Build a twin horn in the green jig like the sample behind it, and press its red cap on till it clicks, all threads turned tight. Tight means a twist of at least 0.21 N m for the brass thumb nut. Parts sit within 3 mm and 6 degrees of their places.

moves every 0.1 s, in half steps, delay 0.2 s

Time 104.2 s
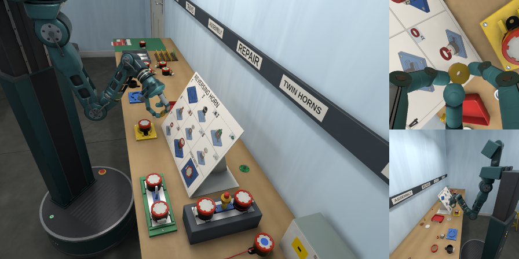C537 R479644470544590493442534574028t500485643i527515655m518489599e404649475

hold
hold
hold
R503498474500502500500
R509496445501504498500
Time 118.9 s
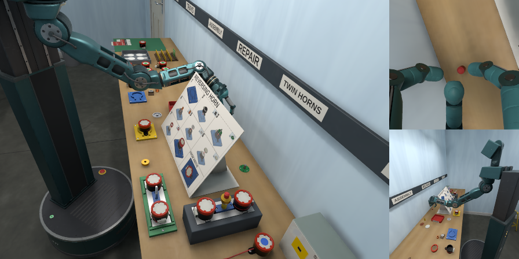C537 R546655483534590474428543554031t500477644i525515653m516491608e451617489

Rt500506499m497502506
Rm497502506
Rt500502500m497502506
Rm497502506
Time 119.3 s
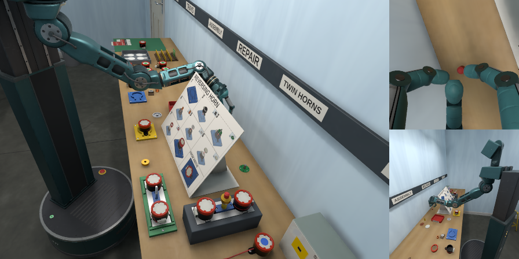C537 R546655483534590474428543554019t500485643i521512652m512493614e451617489

Rm496502506
Rm496502506
Rm503498499
Rm500500502
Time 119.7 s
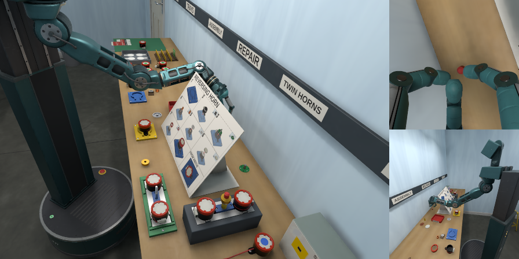C537 R546655483534590474428543554016t500485643i521512652m509495621e451617489

Rm496502505
Rm496502505
Rm496502505
Rm495503505
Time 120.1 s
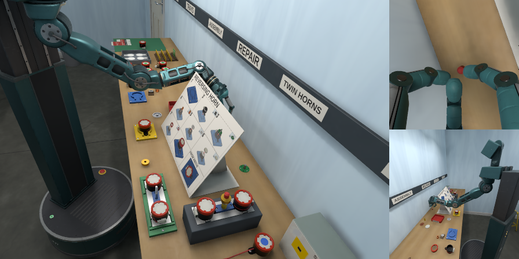C537 R546655483534590474428543554014t500485643i521512652m507496625e451616489

Rm495503505
Rm495503505
Rm495503505
Rm495503505
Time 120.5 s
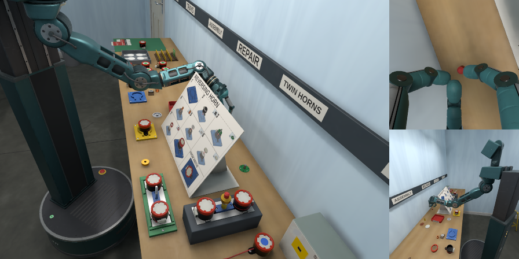C537 R546655483534590474428543554011t500485643i521512652m503498630e451616489

Rm495503504
Rm495503504
Rm495503504
Rm503498500
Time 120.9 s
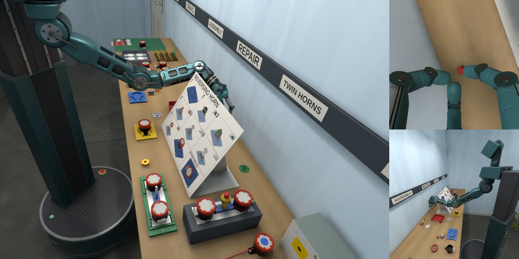C537 R546655483534590474428543554012t500485643i521512652m496502635e451617489

Rt500500501m495503504
Rt500499502m495503504
Rt500498502m494503504
Rt500497503m496502503
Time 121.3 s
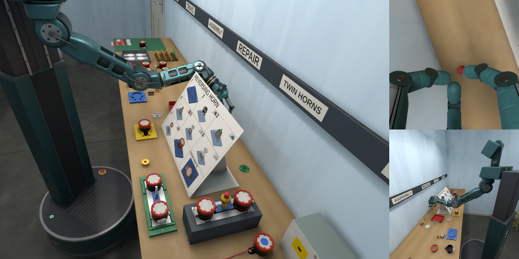C537 R546655483534590474428543554013t500485644i521512652m495503638e451617489

Rt500496504m497502503
Rt500497504
Rt500496504m498501502
Rt500496503m498501502
Rt500496503
Rm498501502
hold
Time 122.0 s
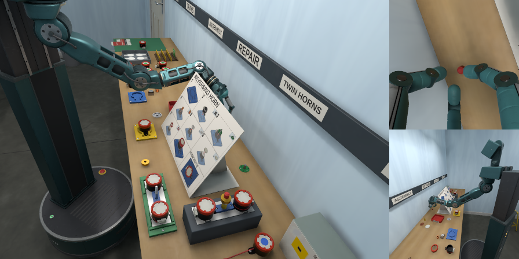C537 R546655483534590474428543554025t500476653i521512652m487508645e451617489

Rm499501502
R500502500m499501502
R502512499
R506522498498500499500m498501502
R508526498m498501502
R508528498499500496500m498501502
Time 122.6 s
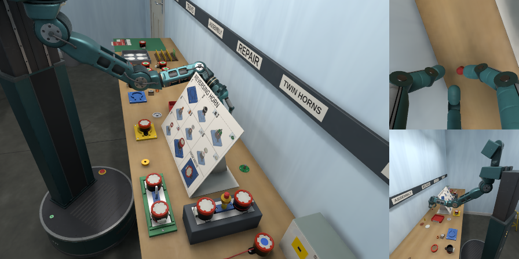C537 R546656483534590474428543554027t500476653i521512652m485509647e451616489

R508528498m498501502
R508528498499500498500m498501502
R508526498m498501502
R505524496m498501502
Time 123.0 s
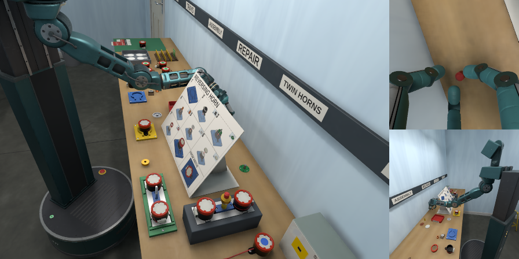C537 R548663482536589473429545554029t500476653i521512652m482510650e452615489

R503514497m498501502
hold
Ri501501501m498501501
R500504500m497502501
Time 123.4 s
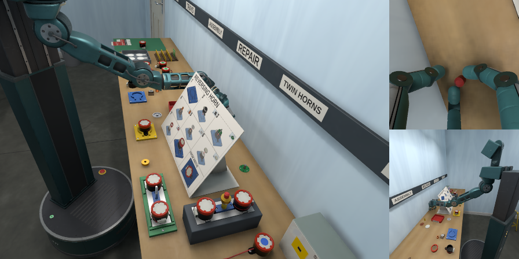C537 R549666482536589472429545554029t500476653i520511652m481511652e453613489

Rm496502502
R501506502m495503502
Rm494503502
R501508502i501501501m493504502
hold
